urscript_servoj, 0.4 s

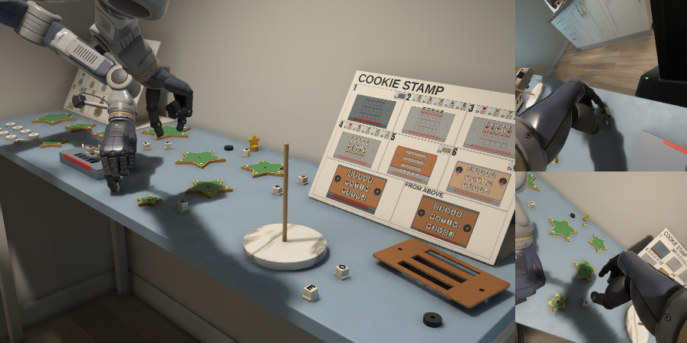R joints 71 86 -120 129 26 -58 82, 392 -224 167, 1 -1 -100, 100 0 1, 21, tips 15 22 125, 15 71 125, 7 43 74, -10 40 66, -22 40 59. L joints 7 63 -108 68 110 -54 -83, 333 -80 20, 0 0 -100, 67 74 0, 11, tips 15 -29 125, 15 -67 125, 7 -44 74, -10 -40 66, -21 -39 60. Torso joints 700. Base. Camera -246 -1144 473, 65 67 -34, 72 -70 0
servoj([1.2333, 1.5011, -2.0951, 2.2510, 0.4620, -1.0200, 1.4276]) # right
rq_move(200) # right
set_thumb([0.015, 0.022, 0.125]) # right
set_index([0.015, 0.071, 0.125]) # right
set_middle([0.007, 0.043, 0.074]) # right
set_ring([-0.010, 0.040, 0.066]) # right
set_little([-0.022, 0.040, 0.059]) # right
servoj([0.1174, 1.0945, -1.8803, 1.1943, 1.9227, -0.9348, -1.4548]) # left
rq_move(225) # left
set_thumb([0.015, -0.029, 0.125]) # left
set_index([0.015, -0.067, 0.125]) # left
set_middle([0.007, -0.044, 0.074]) # left
set_ring([-0.010, -0.040, 0.066]) # left
set_little([-0.021, -0.039, 0.060]) # left
set_torso([0.700])
set_base([0.000, 0.000, 0.0000])

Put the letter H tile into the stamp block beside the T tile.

servoj([1.4146, 1.7886, -1.7133, 2.3290, 1.0069, -0.9751, 1.1708]) # right
set_index([0.015, 0.072, 0.125]) # right
set_middle([0.006, 0.043, 0.074]) # right
set_little([-0.021, 0.040, 0.058]) # right
servoj([0.1158, 1.0993, -1.8831, 1.1966, 1.9263, -0.9325, -1.4517]) # left
rq_move(255) # left
set_thumb([0.015, -0.037, 0.125]) # left
set_index([0.016, -0.058, 0.125]) # left
set_middle([0.006, -0.043, 0.074]) # left
set_ring([-0.010, -0.041, 0.065]) # left
set_torso([0.699])
set_base([0.000, 0.000, 0.0003])
